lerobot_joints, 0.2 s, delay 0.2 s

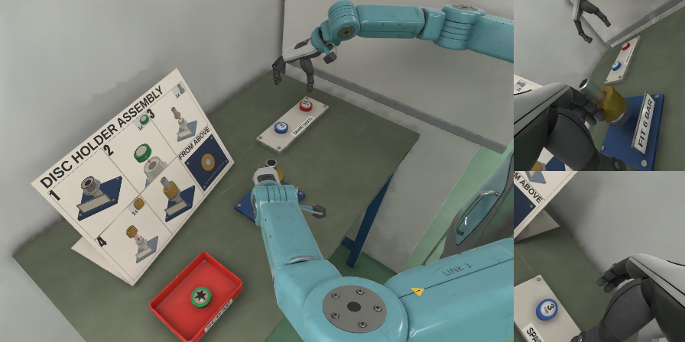R joints 88 21 -77 67 58 -64 36, 665 -110 1013, 0 0 -100, 98 21 0, 80, tips 15 0 125, 21 94 125, 4 94 125. L joints 107 62 -123 108 84 -18 4, 512 229 951, 13 -13 -98, -71 68 -19, 61, tips 15 -6 124, 21 -80 125, 4 -84 125. Torso joints 326. Camera 232 637 1607, 40 -53 -75, -80 -60 0
{"right_j1.pos": 87.6, "right_j2.pos": 20.9, "right_j3.pos": -77.4, "right_j4.pos": 67.0, "right_j5.pos": 57.7, "right_j6.pos": -64.5, "right_j7.pos": 36.2, "right_grip.pos": 83, "right_thumb_x.pos": 15.3, "right_thumb_y.pos": -0.5, "right_thumb_z.pos": 124.6, "right_index_x.pos": 21.0, "right_index_y.pos": 94.1, "right_index_z.pos": 125.3, "right_middle_x.pos": 3.7, "right_middle_y.pos": 94.1, "right_middle_z.pos": 125.3, "left_j1.pos": 106.8, "left_j2.pos": 61.7, "left_j3.pos": -123.4, "left_j4.pos": 107.8, "left_j5.pos": 83.8, "left_j6.pos": -17.9, "left_j7.pos": 4.4, "left_grip.pos": 64, "left_thumb_x.pos": 15.2, "left_thumb_y.pos": -5.6, "left_thumb_z.pos": 124.4, "left_index_x.pos": 21.4, "left_index_y.pos": -79.5, "left_index_z.pos": 125.1, "left_middle_x.pos": 3.7, "left_middle_y.pos": -84.4, "left_middle_z.pos": 124.7, "t1.pos": 326.1}

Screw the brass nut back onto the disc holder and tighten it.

{"right_j1.pos": 87.7, "right_j2.pos": 21.2, "right_j3.pos": -77.4, "right_j4.pos": 67.6, "right_j5.pos": 57.6, "right_j6.pos": -64.7, "right_j7.pos": 36.5, "right_grip.pos": 83, "right_thumb_x.pos": 15.4, "right_thumb_y.pos": -0.4, "right_thumb_z.pos": 124.6, "right_index_x.pos": 20.9, "right_index_y.pos": 94.0, "right_index_z.pos": 125.3, "right_middle_x.pos": 3.8, "right_middle_y.pos": 95.0, "right_middle_z.pos": 125.3, "left_j1.pos": 108.3, "left_j2.pos": 47.7, "left_j3.pos": -121.2, "left_j4.pos": 98.6, "left_j5.pos": 89.9, "left_j6.pos": -28.3, "left_j7.pos": 7.6, "left_grip.pos": 74, "left_thumb_x.pos": 15.2, "left_thumb_y.pos": -5.6, "left_thumb_z.pos": 124.4, "left_index_x.pos": 20.7, "left_index_y.pos": -94.4, "left_index_z.pos": 125.3, "left_middle_x.pos": 3.5, "left_middle_y.pos": -88.0, "left_middle_z.pos": 125.4, "t1.pos": 325.5}
